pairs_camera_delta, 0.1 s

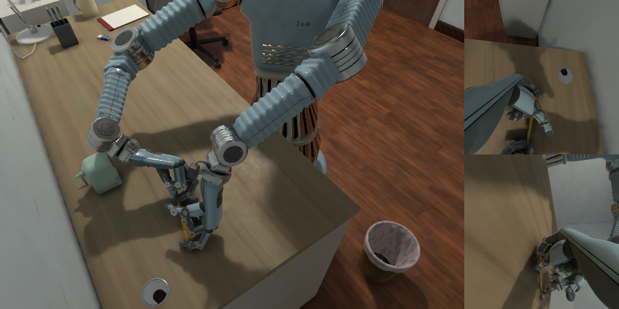R -141 109 851, 12 98 13, 97 -14 20, 2, tips 16 74 127, 25 91 127, 7 94 128, -9 62 64, -20 61 56. L -129 169 765, -89 19 40, -30 -92 -23, 47, tips 16 -40 127, 16 -138 128, 7 -69 82, -9 -63 72, -20 -61 63. Camera 1487, -6 -64 -77

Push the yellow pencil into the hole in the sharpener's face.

R: position x=+0 y=+1 z=+0 rotation rx=+0.0 ry=+0.1 rz=+0.1 grip=-2 thumb thumb_x=+1 thumb_y=+7 thumb_z=-3 index index_x=+0 index_y=-2 index_z=+0 middle middle_x=-1 middle_y=-6 middle_z=-2 ring ring_x=+0 ring_y=+0 ring_z=-4 little little_x=+0 little_y=+0 little_z=-2 | L: position x=+0 y=+1 z=+2 rotation rx=+0.4 ry=+0.0 rz=-0.1 grip=+1 thumb thumb_x=+0 thumb_y=+0 thumb_z=+0 index index_x=-1 index_y=-2 index_z=-1 middle middle_x=+0 middle_y=+0 middle_z=+0 ring ring_x=+0 ring_y=+0 ring_z=-1 little little_x=+1 little_y=+0 little_z=+0
